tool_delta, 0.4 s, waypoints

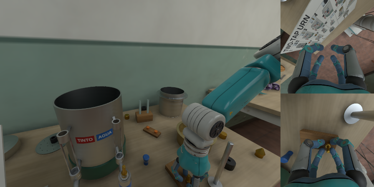R 147 364 212, -1 100 0, -10 -1 -99, 22, tips 0 -18 123, 19 0 123, 0 18 123, -19 0 123. L -446 65 -34, 1 100 0, 91 -1 42, 30, tips 0 22 123, 22 0 123, 0 -22 123, -22 0 123. Base. Camera 397, 0 35 93, 100 0 0

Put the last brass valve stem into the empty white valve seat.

R501500502500500500487t500506501i492500500m500492500r508500500 L500500500500500500501t500500500i500500500r500500500 B500500500
